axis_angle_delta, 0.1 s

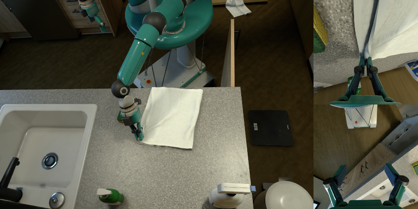R 435 59 1078, 0 0 -100, 0 100 0, 96. L 623 564 902, 21 49 -84, -65 72 26, 4. Camera 701 983 1821, -22 -46 -86, -75 64 -15

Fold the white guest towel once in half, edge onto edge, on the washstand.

right position: 0.0 0.0 0.0
left position: 0.1 0.0 0.0; rotation: -0.02 0.25 -0.97 0.1; gripper: 1.4
